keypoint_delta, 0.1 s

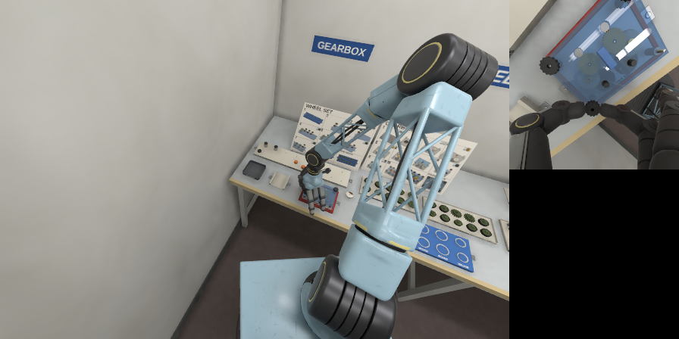R 267 891 561, 1 100 -4, 33 -4 -94, 20, tips 0 -25 158, 30 110 168, 0 18 160, -30 111 168. Base. Camera 931, 0 78 63, 100 0 0

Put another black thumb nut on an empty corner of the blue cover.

R499503499507499489495501517t500502499i500501500m500496499r500501499 B500500500
